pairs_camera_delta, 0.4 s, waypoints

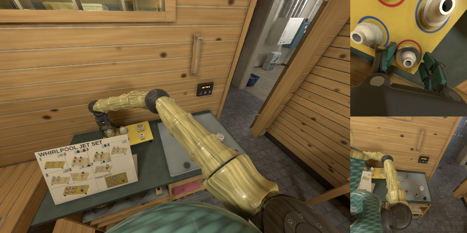R -509 116 901, 0 77 64, -83 36 -43, 67. Base. Head -22 40. Camera 754, 0 -77 -64

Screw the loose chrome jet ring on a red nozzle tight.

position x=+0 y=+0 z=+0 grip=-17 | base forward=+0 left=+0 turn_left=+0.0 | head pan=+0.1 tilt=+0.0
